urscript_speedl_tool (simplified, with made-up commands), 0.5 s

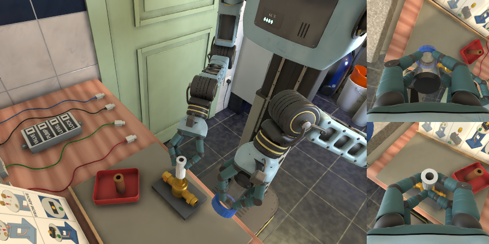R 34 538 410, -23 67 -71, -95 -1 30, 18, tips 19 -15 130, 19 20 131, -19 5 126, -19 -5 126. L 136 467 274, -36 91 -23, -87 -23 45, 15, tips 19 15 131, 19 -17 130, -19 -19 130, -19 17 130. Base. Camera 688, 4 68 73, 100 -7 0

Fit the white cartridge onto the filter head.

right: speedl(in_tool([-0.013, -0.004, 0.016, -0.03, -0.01, -0.03]), a=5)
right: rq_move(247)
right: set_thumb([0.000, 0.000, 0.000])
right: set_index([0.000, 0.000, 0.000])
right: set_middle([0.000, 0.000, 0.000])
right: set_ring([0.000, 0.000, 0.000])
left: speedl(in_tool([0.000, 0.000, 0.000, 0.00, 0.00, 0.00]), a=5)
left: rq_move(255)
left: set_thumb([0.000, 0.000, 0.000])
left: set_index([0.000, 0.000, 0.000])
left: set_middle([0.000, 0.000, 0.000])
left: set_ring([0.000, 0.000, 0.000])
set_base([0.000, 0.000, 0.000])
